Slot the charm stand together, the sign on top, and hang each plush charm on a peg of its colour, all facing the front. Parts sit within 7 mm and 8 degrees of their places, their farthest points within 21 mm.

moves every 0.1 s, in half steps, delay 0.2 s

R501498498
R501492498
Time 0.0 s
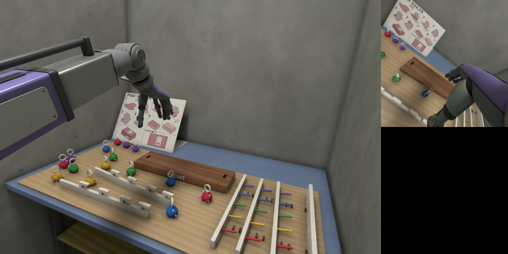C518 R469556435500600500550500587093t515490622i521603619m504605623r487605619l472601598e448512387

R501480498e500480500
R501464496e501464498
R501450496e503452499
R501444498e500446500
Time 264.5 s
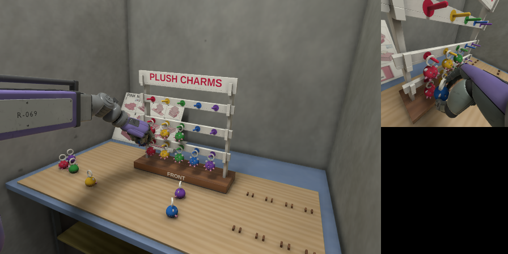C518 R459587466503588547600496499031t514524621i524571623m506570622r492529565l483531557e422542415

R600472451497520501500
R604474452499518502500
R603474454499518502500
R600476457499518502500
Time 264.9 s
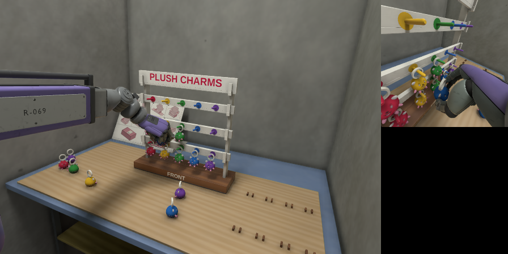C518 R477582456508589545599498487031t514524621i524571623m506570622r492529565l483531557e433538412

R591480471499516502500
R577486485499512502500
R554494504
R531500520
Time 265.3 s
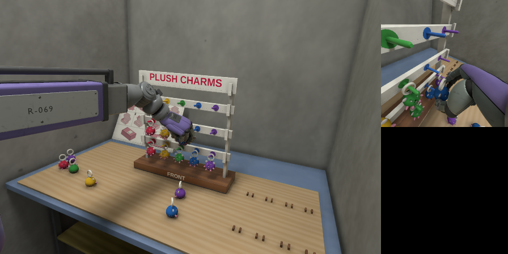C518 R499577449511589544597501475031t514524621i524571623m506570622r492529565l483531557e453533409

R513502517
hold
hold
hold
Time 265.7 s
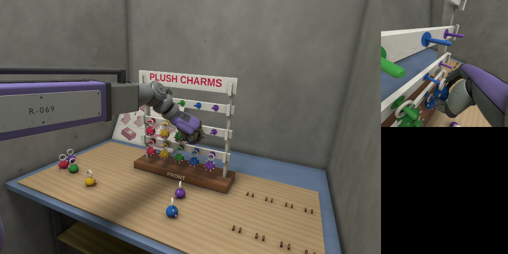C518 R504578452511589544597501474031t514524621i524571623m506570622r492529565l483531557e456533413

hold
R504502512503502497500t500510498r499500498
R510506525504504495500
R513508530503504497500
R512508526503502499500
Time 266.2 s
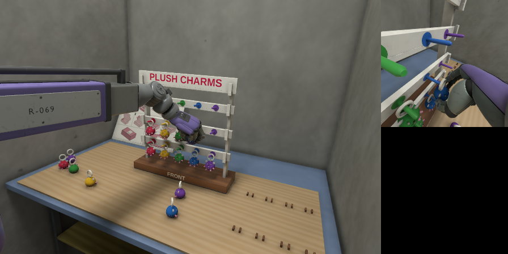C518 R504578452512589544596500473031t514524621i524571623m506570622r492529565l483531557e456534413

R509510518
R506508508t501508498i500495499m500496499
R503504503t500503500i500498500m500499500r500500499
Rt500499500i500501500m500501500r501500500
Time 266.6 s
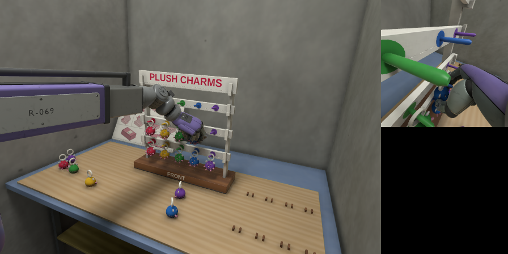C518 R506580458514588546596499472031t514524622i524570623m506570622r492528565l483531556e458536419

Rr500500499
Rt500499500i500501500m500501500r499500500
Rr499500500
Rt500499500i500501500m500502500
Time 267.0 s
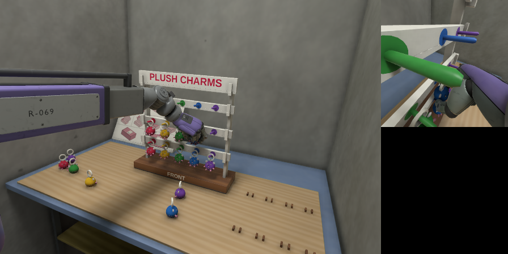C518 R507581459515588546596499472034t514523622i524572623m506571622r492528565l483531556e458537420

Rt499498500i500502500
Ri500501500
Rt500499500r500500503l500500502
Rm500501500l499500508
Rt501500500i500501500r500502506l499500506
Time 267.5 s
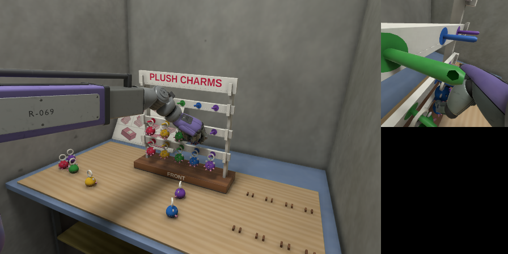C518 R507581459514588546596499472037t514521622i524574623m506573622r492528565l483531557e458537420

Rt501498500i500502500m500502500r500502506l499501509
Rr500501505l500501507
Rm500502500r500500505l500501506
Ri500501500r500501503
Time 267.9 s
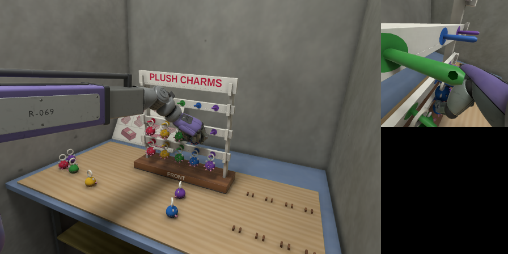C518 R507581459514588546596499472039t514520622i524575623m506575622r492530573l482531565e458537420

Rr499501502l500501502
Rr499501502l500501502
Rt500498500i500502500m500501500
hold
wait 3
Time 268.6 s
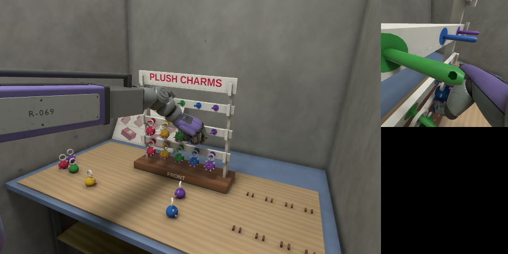C518 R507581459514588546596499472044t515518622i524577623m506577623r491531578l481532570e458537420

R494498487t500499500i500501500m500502500
R487498472
R481504451500504500500
R478512437497508501500
R478528441492518506500
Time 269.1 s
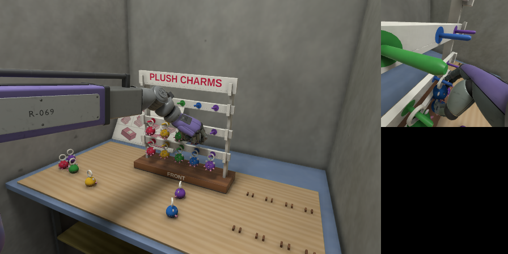C518 R505581456515588546596499472046t514517622i524578623m506578623r491531578l481532570e457537417

R477544456488526509500
R477554464488530509500
R478554467488532509500
R478552467486532510500
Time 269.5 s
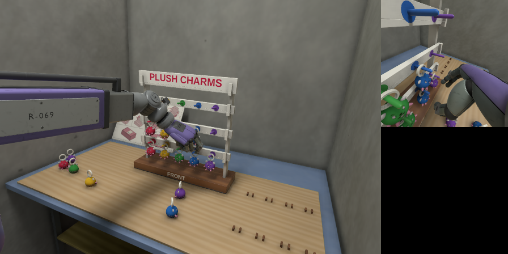C518 R501587445517590540592500461047t514517622i524578623m506579623r491531578l481532570e452540412

R480552467486532510500
R478554467486532510500
R479554469488532511500
R483558471488528509500
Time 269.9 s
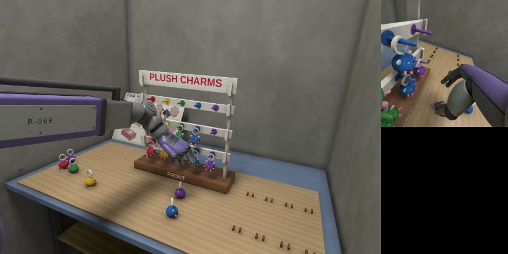C518 R496598437519594528580501440047t514517622i524578623m506579623r491531578l481532570e450547416

R489558477489524507500
R496550488494514506500
R503538499497506503500
R503520499
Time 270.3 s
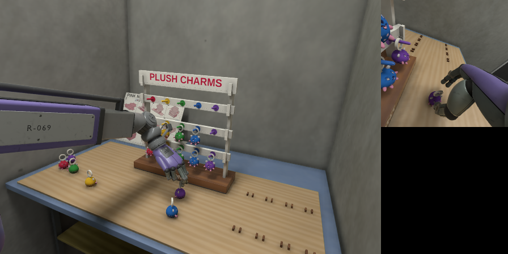C518 R492612431518597515565500424047t514517622i524578623m506579623r491531578l481532570e451559421

hold
hold
R500498500
hold
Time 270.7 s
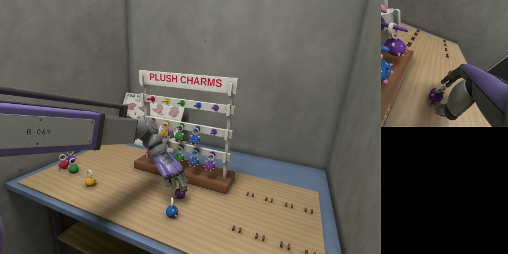C518 R492616431517597514564500423047t514517622i524578623m506579623r491531578l481532570e451561422

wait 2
R504512499500502500500
R508526501t501502500i500498500m500499500
R508532503502502501500t501505500i500495500m500495500
R506528502502504501500t500509500i500491500m500492500
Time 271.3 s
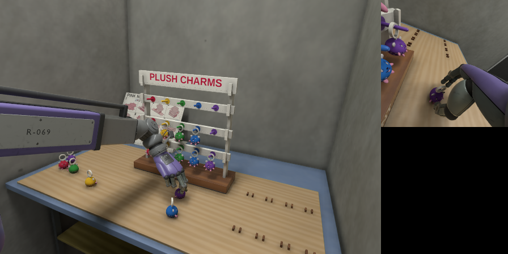C518 R492617431517597514564500423047t514517622i524578623m506579623r491531578l481532570e452562422

R504516501t500509500i500495500m500490500
R503506499t500503500i500495500m500496500
R501500498t500499500i500499500m500501500
Rt501504499i499497500m500499500r500500498l501500499
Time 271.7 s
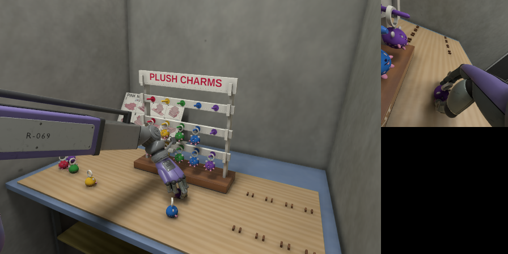C518 R494623432517597514562500422033t515524622i524572623m506572623r491531578l481532570e453567424

Rt501509498i499496500m500496499r501499496l502499496
Rt501508498i499496499m500496499
Rt500509498i500494499m500495499r500499496l502499496
Rr500499496l502499496
Rr500499496
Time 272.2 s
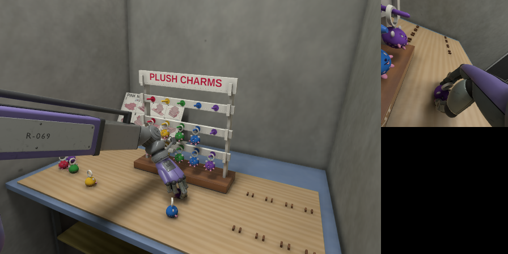C518 R494623432517597514562500422032t515524622i524571623m506571623r492530575l483531567e453567424

Rr500499496l501499496
R501500498500498500500t501509498r500499496l501500497
R501498498500488500500
R501496498500476500500r500499496l500500498
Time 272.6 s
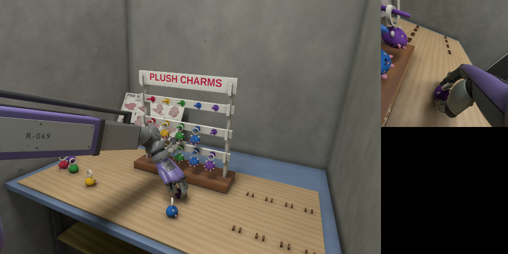C518 R494623432517597514562500422031t515524622i524570623m507571623r492529571l484530562e453567424

R501496496500458500500
R503496497500442500500r500500496l500500498
R501496496500434500500
R501498498501434498500t501511497i499494499m500494498r500500497l500501499
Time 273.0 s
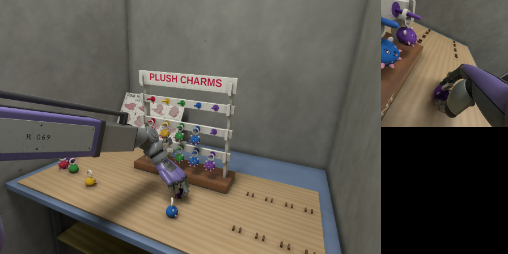C518 R494623432513598518579500438031t515524622i524570623m507571623r492528568l483530559e452566419

R501500496503448499500t501512497i499493499r500500497l500501499
R501502498502466501500t502513497m499493498
R503500499500482500500r500500497
Rr500501498
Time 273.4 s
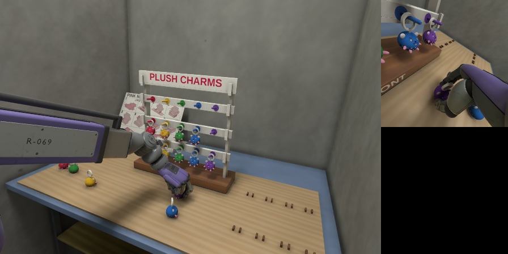C518 R494623432505597522597500475031t515524622i524570623m507570623r492528565l483531557e450566406

Rm500494498
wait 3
R498500499
hold
hold
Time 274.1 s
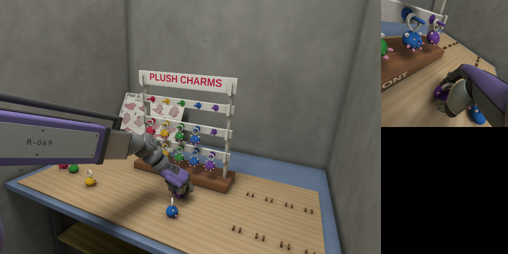C518 R494623432504598522598500480030t515524622i524570623m506570623r492529564l483531557e451566404

hold
Rt500506498i499496499m500497499
Rt499500500i500499500m500499500r500500501
Rt500499500i500501500m500501500r500500501
Rr500500499
Rt500499500i500501500m500501500r500500499
Ri500501500m500501500
Rt500495500i500506500m500505500r500500501
Rt500493500i500507500m500507500r500500505l499501504
Rt500495500i499506500r499501509l499500506
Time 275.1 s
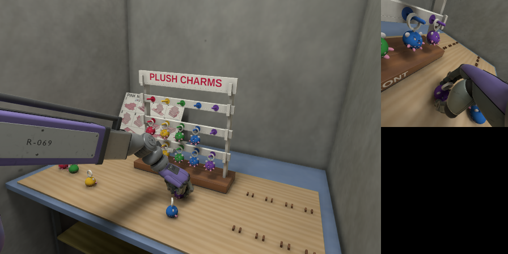C518 R494623432504598522598500480035t515522622i525572623m506572623r493529565l483531557e451566404

Rm500503500r499501508l500500510
Rr499502508l500501507
Rl500501506
R500498500502506501500t500498500i500502500m500502500l500500504
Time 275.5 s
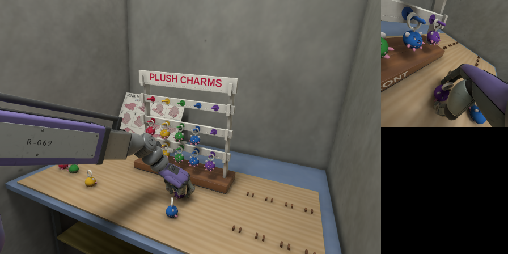C518 R494623432504598522598500480047t515517622i524579623m506579623r492530572l482531563e451566404

R500496500502516501500r500501502l500500504
R498496499500532500500l500501502
R497496501498552499500l500501502
R497498501500564500500
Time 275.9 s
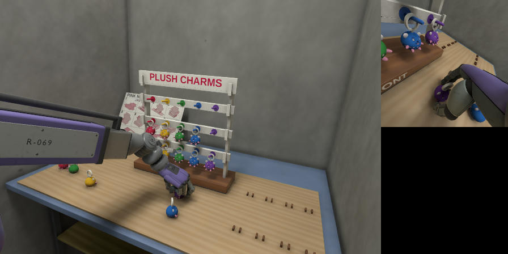C518 R494623432505597522597501475049t515516622i524580623m506580623r491531578l482532569e451566405

R497498501500568500500
R500498500500560500500
R499498502498544499500
R498500499501526498500
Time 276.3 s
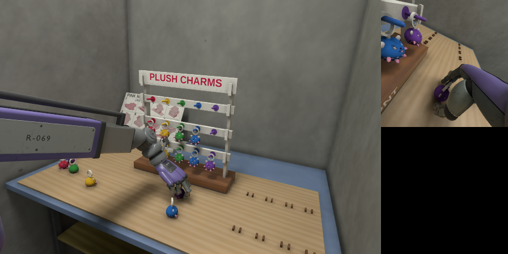C518 R494622432514597518578501437051t515515622i524581623m506581623r492532579l482532570e451566417

R499500497504512495500
R498500495510506489500
R496500494516504480500
R494500494518504474500
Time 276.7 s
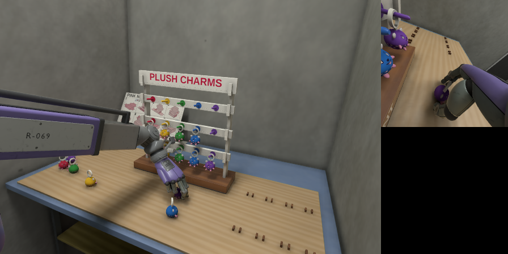C518 R493622433520597516562500421051t515515622i524581623m506581623r492532579l482532571e452567423

R493500495520506473500
R493502495521506471500
R495502496520506473500
R495502496517504476500
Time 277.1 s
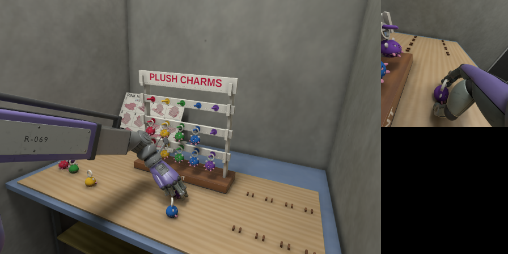C518 R493623432539588528558500419051t515515622i524581623m506581623r492532579l482532571e443572417

R497502497512504483500
R499502496508502490500
hold
hold
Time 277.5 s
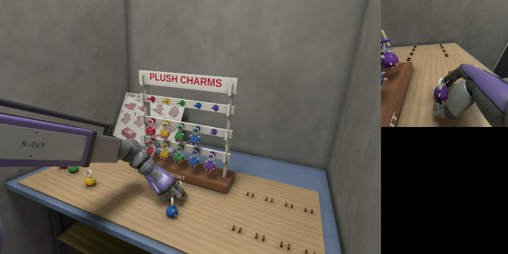C518 R492623432553577535556500417051t515515622i524581623m506581623r492532579l482532571e438576415

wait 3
R500500500500498500500t500503500i500499500m500496500
R502502501500496500500t500507500i500495500m500493500
Rt500510500i500492500m500490500
Rt500509500i500490500
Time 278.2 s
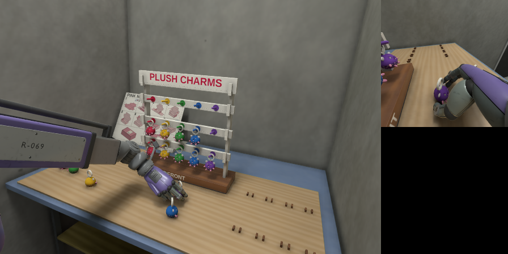C518 R493623432553577536556500417050t515515622i524580623m506580623r492532579l482532571e438577415

Rt500506500m500495500
Rt500497500i500498500m500499500
Rt500502499i500497499m500497499r500499498l500500499
Rt501508497i499495499m500495498r500499496l501499497
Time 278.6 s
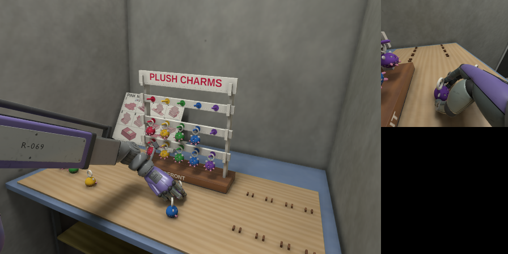C518 R493623432553577537557500418034t515523622i524572623m506571623r492532579l482532571e438577414

Rt501512497i499495499m500494498l502499496
Rr500499496l502499496
Rt501511497i500493499m500494498r500499496l502499496
Rr500499496l501499496
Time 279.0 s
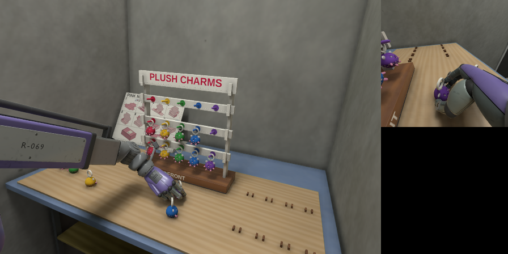C518 R493623432553577537557500418031t515524621i523571623m506570622r492531575l483531566e438577414

R501496498r500499496l501499496
R503482499m500494499r500499496l501499496
R504464499500496500500i499494499r500499496
R518440502499488502500r500499496l500500498
R532424505499478502500r500499496
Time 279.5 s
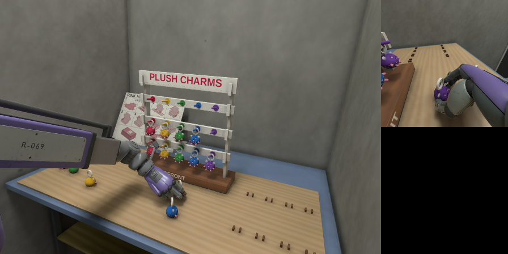C518 R493622432553577537557500418031t515524621i524570623m506569622r492529571l484530561e439576414

R544414507499470502500
R548414508499464502500r500500496l500501499
R552412510498462499500
R553410512498462499500
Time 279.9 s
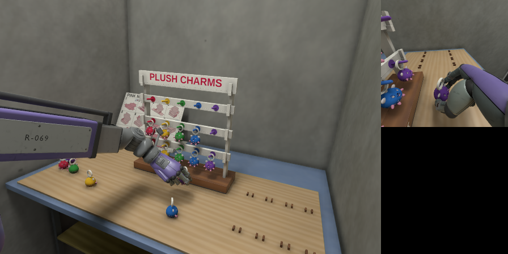C518 R498608434546578543568500427031t515524621i524570623m507569623r492528568l483530559e443563409

R553410512497462501500r500500497l501501499
R551414512499464502500
R548428515500470500500
R541446521500476500500
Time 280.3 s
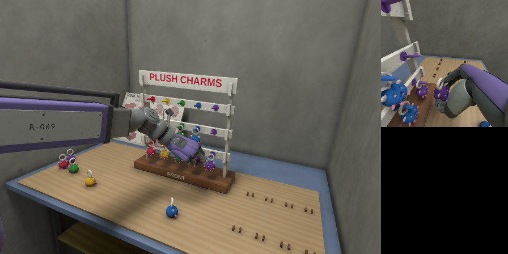C518 R509589437531580552586500449031t515524621i524570623m507569623r492529565l483531557e454547402

R529474527500486500500
R520492528
R511500517
hold
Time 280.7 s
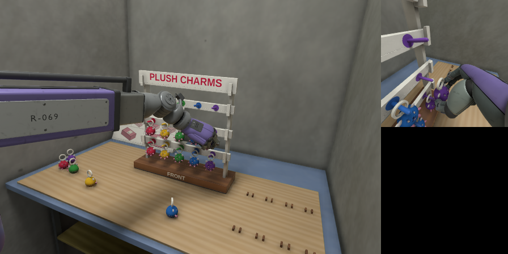C518 R517578441521580556593501464031t515524621i524570623m507569623r492529564l483531556e464537401

hold
hold
hold
R507502511501494498500
